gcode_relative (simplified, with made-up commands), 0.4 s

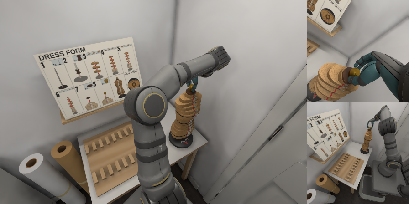R 266 -424 422, 0 0 -100, 85 -52 0, 30, tips 13 16 105, 20 59 106, 5 59 106. Base. Camera -2 99 830, 52 -52 -67, -71 -71 0

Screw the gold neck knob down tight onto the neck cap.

G91 G1 X0.3 Y0.2 Z0.2 A-0.2 B0.1 C9.3 S8.9
M100 (index) 0.0 -6.9 0.1
M100 (middle) 0.0 -7.1 0.1
